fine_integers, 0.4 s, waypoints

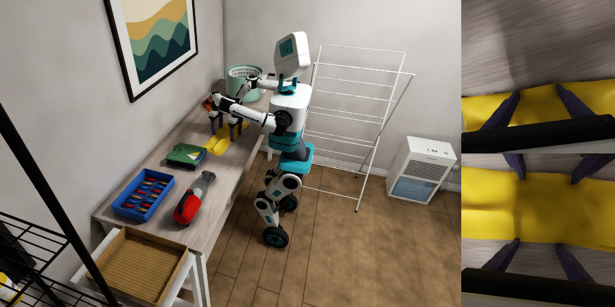R 370 44 20, 0 0 -100, -18 -98 0, 90. L 519 18 26, -1 0 -100, -12 -99 0, 91. Base. Camera -154 1512 1111, 28 -73 -62, -93 -36 0
36951,4427,1955,-31255,2846,36,9003,51855,1800,2636,-31353,1903,215,9076,0,0,0

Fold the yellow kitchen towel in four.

36963,4388,1458,-31270,2808,69,9003,51844,1810,2084,-31350,1928,214,9075,-14,0,1
